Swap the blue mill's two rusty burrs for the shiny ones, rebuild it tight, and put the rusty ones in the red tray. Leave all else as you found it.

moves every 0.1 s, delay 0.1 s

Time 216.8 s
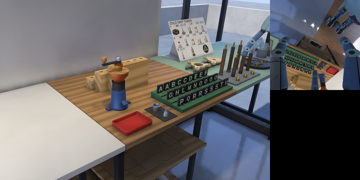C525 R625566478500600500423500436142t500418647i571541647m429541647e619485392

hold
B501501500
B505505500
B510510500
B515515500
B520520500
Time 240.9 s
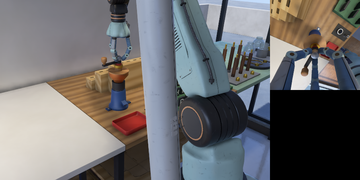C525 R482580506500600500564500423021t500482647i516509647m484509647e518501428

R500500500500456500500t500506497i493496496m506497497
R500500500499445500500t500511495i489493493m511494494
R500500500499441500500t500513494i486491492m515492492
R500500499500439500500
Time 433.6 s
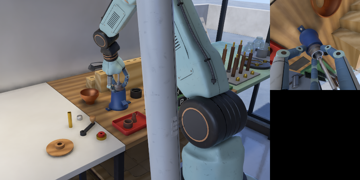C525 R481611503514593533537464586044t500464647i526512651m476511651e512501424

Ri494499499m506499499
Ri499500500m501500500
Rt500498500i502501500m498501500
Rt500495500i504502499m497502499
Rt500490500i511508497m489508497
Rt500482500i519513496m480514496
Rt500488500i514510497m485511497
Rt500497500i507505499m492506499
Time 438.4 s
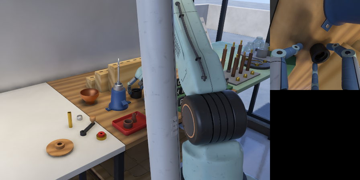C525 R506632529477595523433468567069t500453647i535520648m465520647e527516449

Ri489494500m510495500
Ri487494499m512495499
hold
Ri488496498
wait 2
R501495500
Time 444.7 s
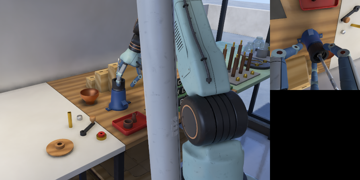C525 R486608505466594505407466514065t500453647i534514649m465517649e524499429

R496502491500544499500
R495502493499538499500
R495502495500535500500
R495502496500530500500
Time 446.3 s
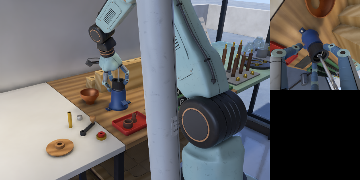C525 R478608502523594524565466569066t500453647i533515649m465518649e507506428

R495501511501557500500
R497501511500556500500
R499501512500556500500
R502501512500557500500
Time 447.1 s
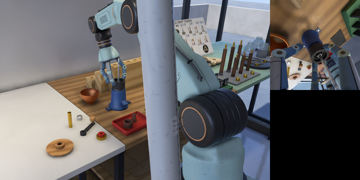C525 R478608509525594477569466436066t500453647i533516649m465519649e504530450

hold
R500500500500501500500
hold
hold
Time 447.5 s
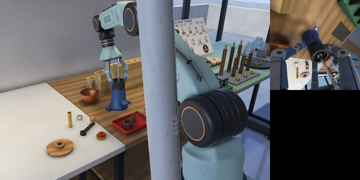C525 R479608509522594474562466429066t500453647i533516649m465519649e505531450

Ri491499499m509496499
R499500500500498500500i497500500m503499500
R497501498500487500500t500499500i501501500m499501500
R496501496500474500500t500496500i503501499m497502499
R495501492500459500500t500494500i504502499m496503499
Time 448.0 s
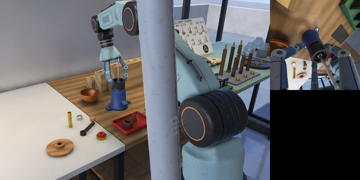C525 R478608509527594479575466443070t500452647i536517649m463520649e503529448

R495501489500449500500i511508498m490507498
R497500488500444500500t500501500i507507498m494505498
R500500487500442500500t500505500i503504498m498502498
R502501488500442500500i499501499m502499499
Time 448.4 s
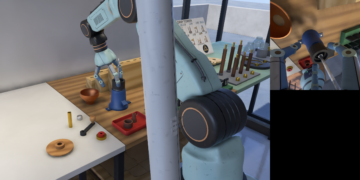C525 R477609504533594505593466514083t500450647i543524647m457525647e503515436

R505501488499441500500i498500500
R508501490499443499500m502499500
R509501491500444500500i499500500
R510501494500448500500
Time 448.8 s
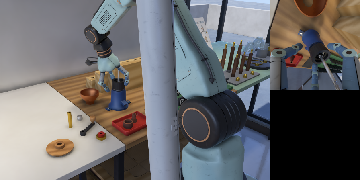C525 R479609501518594529550466579079t500453647i541524647m459524647e510501424

R510501496499452500500
R509501498499458500500
R508501500500464500500
R507501501500469500500
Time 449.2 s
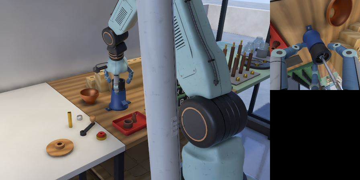C525 R482609500497594534493466594079t500453647i541524647m459524647e518496419

R506500501499472500500
R505500502499473500500
R505501503500473500500
R505501503500473500500
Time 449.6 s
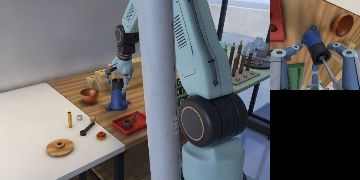C525 R485610500484594530457466583079t500453647i541524647m459524647e521495420

R504500503500472500500
R504500504500469500500
R505501506500465500500
R505501508500460500500
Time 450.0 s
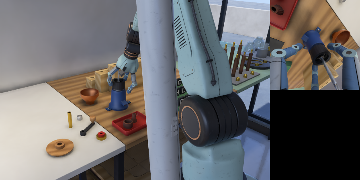C525 R486610502473594520425466556079t500453647i541524647m459524647e524496424

R504501510500454500500
R502501512500448500500
R500501513500444500500
R498501513500441500500
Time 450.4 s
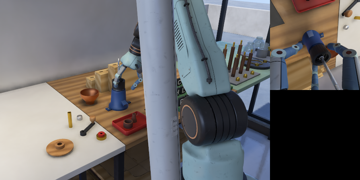C525 R487610506466594496407466489079t500453647i541524647m459524647e524505436

R496501512500442500500
R492501511500442500500
R490501509500441500500
R489501507500443500500
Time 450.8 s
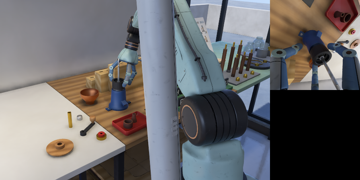C525 R485610510481594472449466421079t500453647i541524647m459524647e519521450

R488501504500446500500
R489501502500455500500
R492501501500466500500
R496500500500482500500
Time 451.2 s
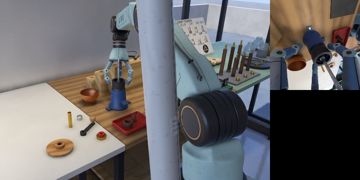C525 R481611511503594466509466406079t500453647i541524647m459524647e511532454

hold
R500500500500499500500
hold
hold
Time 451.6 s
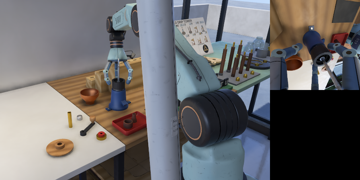C525 R481611511505594466515466407079t500453647i541524647m459524647e510533454

hold
Ri484491500m516491500
Ri485491501m515491501
Ri485491500m515491500
Ri483491498m517491498
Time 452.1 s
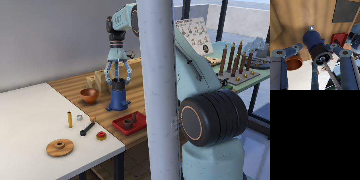C525 R481611511505594466514466407068t500453647i535519649m465518649e510532454

Ri482492497m518492497
hold
Ri483494497
Rm517494496
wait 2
R502502501501513500500
R506502501501528500500
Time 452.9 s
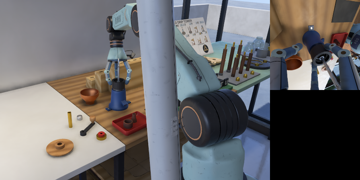C525 R481610511503594466508466406067t500453647i536517650m467517650e511532454

R510502500500542501500
R511502498500552501500
R512502495501558500500
R510502492501559500500i482496497m516494496
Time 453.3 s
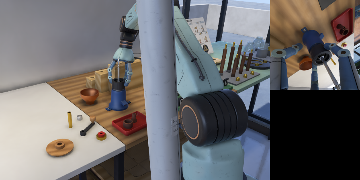C525 R485610510480594473445466424067t500453647i536516650m467517650e519520449

R508503490500559500500
R506503489500559500500
R503503487500560500500
R501503487500559499500
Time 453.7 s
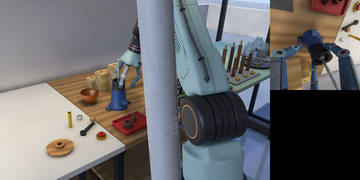C525 R487610506465594498406465493066t500453647i535516650m466515649e524504436

R498503488500554499500
R496503489500550499500
R496503490500544500500
R495503492500537500500
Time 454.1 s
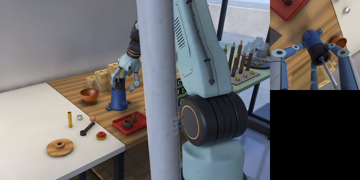C525 R486610502473594521426465558066t500453647i534516650m465515649e523497424

R495503494500532499500
R495503495500530499500
R495503496500527499500
R495502497499526499500
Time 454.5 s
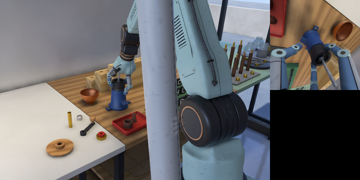C525 R484610501485594531458465584066t500453647i534517650m465515649e521495420

R495502498500527500500
R494503498500527500500
R493503498500530499500
R493502500500533499500
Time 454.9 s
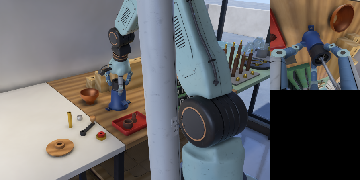C525 R482610500498594534495466594066t500453647i534517650m465515649e517496420

R492502501500539500500
R490502503500545500500
R489502505500551500500
R490502507500556500500
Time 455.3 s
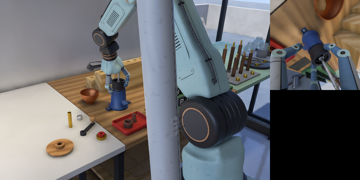C525 R479610501518594528552466578066t500453647i534517650m465515649e510502425

R491502510500559500500
R493502511500558500500
R495502512500559500500
R498502513500560500500
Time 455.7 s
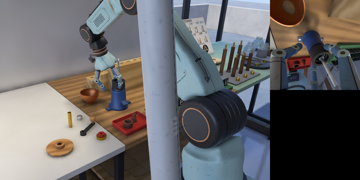C525 R476611505534594504594466511066t500453647i534517650m465516649e502517438

R501502513500558500500
R503501512500556500500
R504501510500546500500
R504501507500535500500
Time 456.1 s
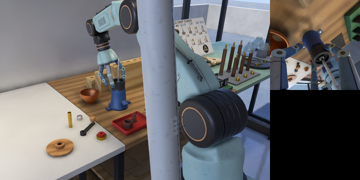C525 R477611509526594478573466441067t500453647i534518650m465517650e503531449

R502501504500520500500
hold
hold
hold
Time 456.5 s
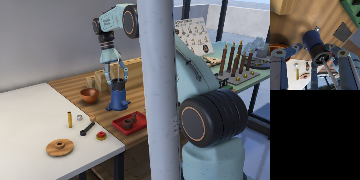C525 R478611510523594474562466429067t500453647i534518650m465517650e504533451

hold
Ri492497499m509497499
R499501500500498500500i500500501m501500500
R497501499500488500500t500498500i502501500m498501500
R495501496500474500500t500495500i503502499m497502499
R495501492500459500500t500492500i510506497m490508498
R496500489500449500500t500496500i509507497m491509497
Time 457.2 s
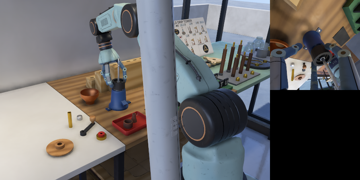C525 R477611509529594481579466449074t500449647i537520650m462518649e502528447

R498499487500445500500t500502500i504504498m496505498
R500499487500441500500t500507500i499501499m501501499
R502500487500441500500i498499499m503499500
R505500488499441500500i498499499
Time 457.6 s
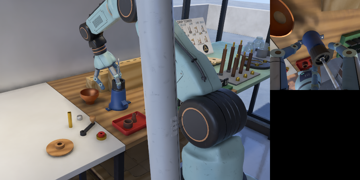C525 R476611504533594509591466524082t500451647i543524648m457524647e503513434

R508500489499441500500
R510500491499444500500
R510500494499448500500
R510501496500453500500
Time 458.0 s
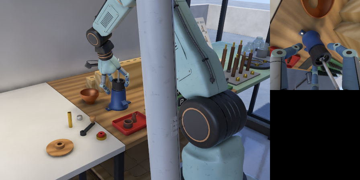C525 R479611501515594530541466584079t500453647i541523647m458524647e512500423

R509501498500459500500
R508500500499464500500
R507500501499469500500
R506500501500472500500
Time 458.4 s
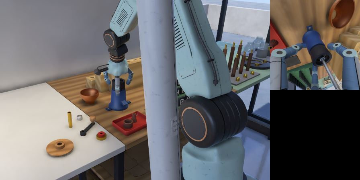C525 R482611500495594534487466593079t500453647i541523647m459524647e518496420

R505500502500474500500
R505500502500474500500
R504500503500474500500
R504500504499472500500
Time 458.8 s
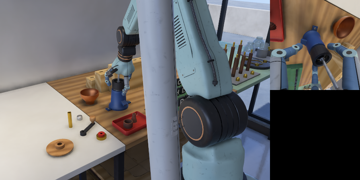C525 R484611501483594530453466581079t500453647i541523647m459524647e521495421

R505501505499469500500
R505501505500466500500
R504500507500461500500
R504500509500455500500
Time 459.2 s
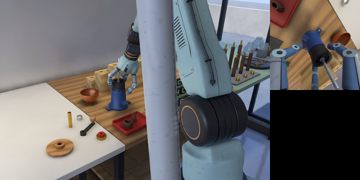C525 R486611503472594518421466551079t500453647i541523647m459524647e524498427

R503500512500448500500
R501500513500444500500
R498500513500442500500
R496500512500442500500
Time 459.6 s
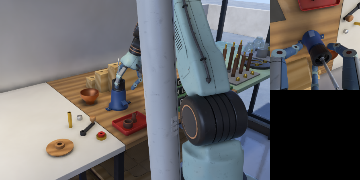C525 R487611507467594493408466481079t500453647i541523647m459524647e523508440

R493500511500441500500
R491500509500442500500
R488500506500442500500
R488500504499445500500
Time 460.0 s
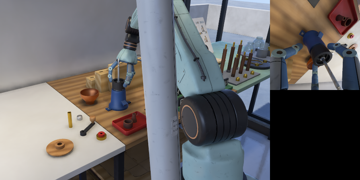C525 R484611511484594470456466417079t500453647i541523647m459524647e517524452

R489500502499455500500
R492500501500467500500
R496500500500482501500
hold
